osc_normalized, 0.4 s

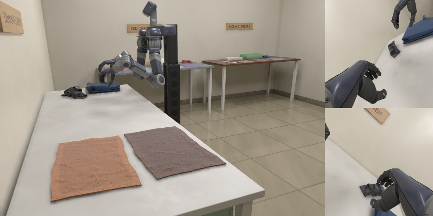R 470 28 1000, 48 6 -87, 86 16 49, 50, tips 15 15 125, 21 79 125, 4 80 125, -13 80 121, -27 82 110. L 475 326 967, 31 -16 -94, -71 62 -34, 42, tips 15 -18 124, 21 -75 125, 4 -75 125, -12 -76 122, -28 -78 109. Base. Camera 560 2162 1301, -25 -93 -28, -96 27 -3

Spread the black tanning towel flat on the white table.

[0.309, -0.303, 0.004, 0.042, -0.013, 0.259, -0.04, 0.000, 0.000, 0.000, 0.000, 0.000, 0.000, 0.000, 0.000, 0.000, 0.000, 0.000, 0.000, 0.000, 0.000, 0.000, 0.128, -0.189, -0.025, 0.089, 0.094, -0.113, 0.13, 0.000, 0.000, 0.000, 0.000, 0.000, 0.000, 0.000, 0.000, 0.000, 0.000, 0.000, 0.000, 0.000, 0.000, 0.000, 0.000, 0.000, 0.000]
